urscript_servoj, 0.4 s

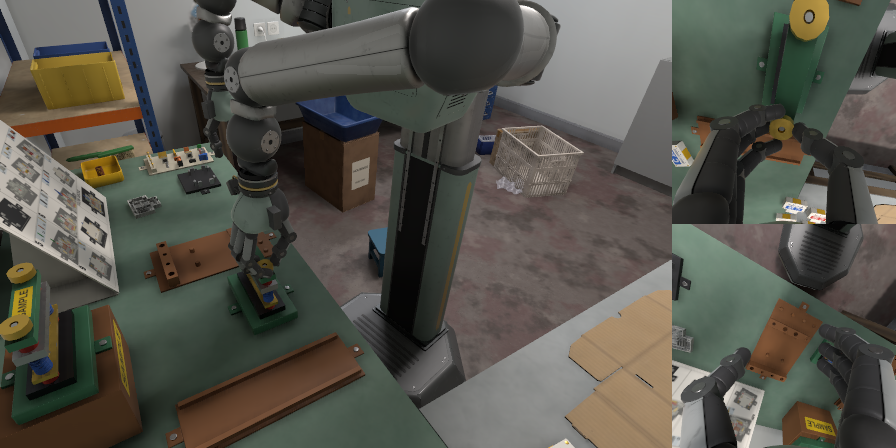R joints 123 46 -115 137 -71 16 68, 378 -189 210, -2 4 -100, -34 94 4, 79, tips 0 -49 145, 23 47 147, 0 48 147, -23 47 147. L joints 103 23 -109 108 -74 5 169, 488 86 138, 4 1 -100, -100 8 -3, 22, tips 0 18 143, 23 -8 142, 0 -22 147, -23 -8 142. Torso joints 743. Base. Camera 750 564 600, -54 -61 -58, -75 66 0
servoj([2.1470, 0.8037, -2.0147, 2.3844, -1.2373, 0.2736, 1.1908]) # right
rq_move(95) # right
set_thumb([0.000, -0.049, 0.145]) # right
set_index([0.023, 0.047, 0.147]) # right
set_middle([0.000, 0.048, 0.147]) # right
set_ring([-0.023, 0.047, 0.147]) # right
servoj([1.8045, 0.4063, -1.9018, 1.8805, -1.2845, 0.0939, 2.9482]) # left
rq_move(210) # left
set_thumb([0.000, 0.018, 0.143]) # left
set_index([0.023, -0.008, 0.142]) # left
set_middle([0.000, -0.022, 0.147]) # left
set_ring([-0.023, -0.008, 0.142]) # left
set_torso([0.743])
set_base([0.000, 0.000, 0.0000])

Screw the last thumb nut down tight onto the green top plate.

servoj([2.1453, 0.8044, -2.0166, 2.3802, -1.2371, 0.2731, 1.1858]) # right
rq_move(94) # right
set_index([0.023, 0.047, 0.146]) # right
servoj([1.8683, 0.4009, -1.9909, 1.8789, -1.1825, 0.1471, 2.2266]) # left
rq_move(242) # left
set_thumb([0.000, -0.004, 0.133]) # left
set_index([0.023, -0.004, 0.142]) # left
set_middle([0.000, 0.001, 0.139]) # left
set_ring([-0.023, -0.004, 0.142]) # left
